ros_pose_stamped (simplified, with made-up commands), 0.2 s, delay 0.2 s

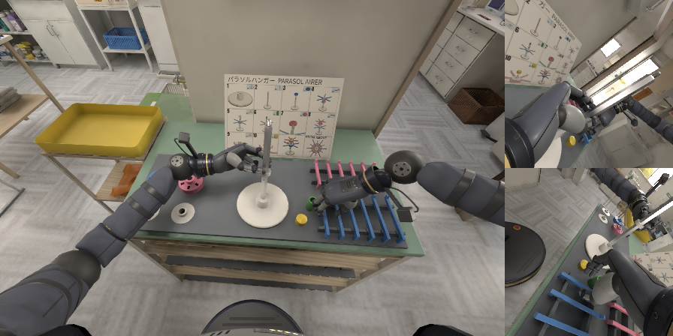R 403 -222 87, 0 0 -100, 7 100 0, 30, tips 15 24 124, 23 70 125, 6 69 125, -10 41 66, -22 39 60. L 472 -30 212, -50 -86 0, -86 50 1, 12, tips 15 -33 125, 24 -60 126, 6 -60 126, -10 -43 56, -22 -41 51. Base. Head 0 51. Camera 127 0 628, 63 0 -78, 0 -100 0
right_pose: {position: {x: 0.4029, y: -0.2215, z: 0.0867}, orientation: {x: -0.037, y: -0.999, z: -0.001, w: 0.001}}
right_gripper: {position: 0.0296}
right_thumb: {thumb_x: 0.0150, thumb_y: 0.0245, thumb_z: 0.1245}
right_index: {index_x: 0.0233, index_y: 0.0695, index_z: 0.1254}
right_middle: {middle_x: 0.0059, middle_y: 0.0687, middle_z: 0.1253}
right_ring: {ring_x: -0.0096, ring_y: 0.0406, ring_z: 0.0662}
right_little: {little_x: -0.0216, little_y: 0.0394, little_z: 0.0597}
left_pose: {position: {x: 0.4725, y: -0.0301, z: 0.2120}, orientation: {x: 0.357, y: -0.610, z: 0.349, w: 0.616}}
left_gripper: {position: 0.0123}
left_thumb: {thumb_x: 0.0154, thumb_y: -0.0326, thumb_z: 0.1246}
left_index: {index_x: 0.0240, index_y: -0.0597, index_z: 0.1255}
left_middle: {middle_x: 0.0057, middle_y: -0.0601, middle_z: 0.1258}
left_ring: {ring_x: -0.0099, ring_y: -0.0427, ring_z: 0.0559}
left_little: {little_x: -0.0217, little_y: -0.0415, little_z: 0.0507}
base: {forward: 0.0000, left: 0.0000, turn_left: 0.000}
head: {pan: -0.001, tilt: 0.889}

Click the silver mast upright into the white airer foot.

right_pose: {position: {x: 0.4025, y: -0.2215, z: 0.0864}, orientation: {x: -0.037, y: -0.999, z: -0.001, w: 0.001}}
right_gripper: {position: 0.0298}
right_thumb: {thumb_x: 0.0151, thumb_y: 0.0244, thumb_z: 0.1245}
right_index: {index_x: 0.0236, index_y: 0.0693, index_z: 0.1248}
right_middle: {middle_x: 0.0059, middle_y: 0.0689, middle_z: 0.1254}
right_ring: {ring_x: -0.0097, ring_y: 0.0408, ring_z: 0.0662}
right_little: {little_x: -0.0213, little_y: 0.0396, little_z: 0.0599}
left_pose: {position: {x: 0.4827, y: -0.0095, z: 0.2090}, orientation: {x: 0.357, y: -0.610, z: 0.349, w: 0.616}}
left_gripper: {position: 0.0304}
left_thumb: {thumb_x: 0.0161, thumb_y: -0.0201, thumb_z: 0.1245}
left_index: {index_x: 0.0241, index_y: -0.0725, index_z: 0.1255}
left_middle: {middle_x: 0.0057, middle_y: -0.0729, middle_z: 0.1256}
left_ring: {ring_x: -0.0099, ring_y: -0.0427, ring_z: 0.0589}
left_little: {little_x: -0.0217, little_y: -0.0415, little_z: 0.0537}
base: {forward: 0.0000, left: 0.0000, turn_left: 0.001}
